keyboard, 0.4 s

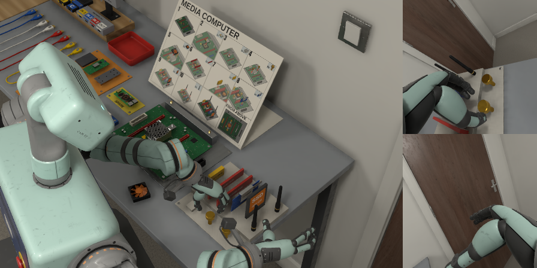R 195 1050 739, 34 34 87, 94 -11 -33, 81, tips 13 -10 103, 18 89 104, 3 90 105. L 35 1235 929, -1 100 1, -100 -1 5, 38, tips 13 -13 104, 18 -63 105, 4 -64 105. Base. Camera 1306, 1 72 69, 100 -1 0

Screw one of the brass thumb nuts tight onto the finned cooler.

L> d1 f6 s3 x1 thumb 0 4 0 index 0 -5 1 middle 0 -2 1
